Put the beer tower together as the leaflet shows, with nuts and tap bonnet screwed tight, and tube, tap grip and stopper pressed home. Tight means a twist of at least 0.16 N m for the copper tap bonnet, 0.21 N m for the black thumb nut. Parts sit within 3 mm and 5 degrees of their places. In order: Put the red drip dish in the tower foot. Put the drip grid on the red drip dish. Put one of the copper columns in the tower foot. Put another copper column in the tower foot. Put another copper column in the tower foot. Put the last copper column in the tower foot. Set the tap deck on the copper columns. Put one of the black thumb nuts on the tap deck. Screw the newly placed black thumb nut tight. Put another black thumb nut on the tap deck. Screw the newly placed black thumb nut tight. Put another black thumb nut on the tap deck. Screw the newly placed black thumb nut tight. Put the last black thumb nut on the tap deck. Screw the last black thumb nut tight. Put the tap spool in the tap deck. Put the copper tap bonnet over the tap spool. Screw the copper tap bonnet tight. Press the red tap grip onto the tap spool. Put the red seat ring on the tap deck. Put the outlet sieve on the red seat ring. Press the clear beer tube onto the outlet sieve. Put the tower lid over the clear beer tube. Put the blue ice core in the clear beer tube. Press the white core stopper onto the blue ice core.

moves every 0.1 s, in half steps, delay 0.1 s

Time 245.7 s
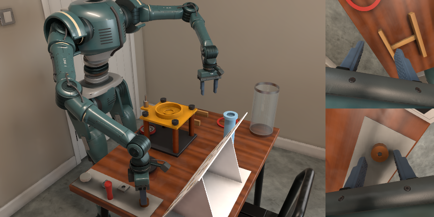C529 R475696444502600499510499401051e414610476 L550671595500600500404500472058e530581659

R500530500500522500500
R500536500
R501526502
R500510500500500500500
hold
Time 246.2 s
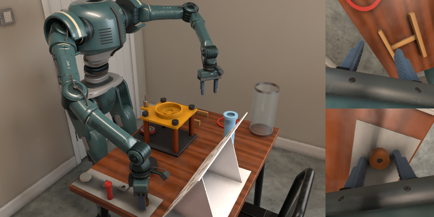C529 R475703444501600499498499400051e417613479 L550671595500600500404500472058e530581659

R500498500500500500472
hold
hold
R499500498
hold
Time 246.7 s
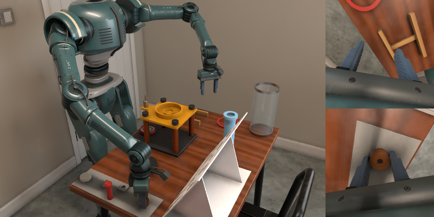C529 R475702444502600499497499400035e417613479 L550671595500600500404500472058e530581659

hold
hold
hold
R502478503500490500500
R502458511500476500500
R500448535500452500500
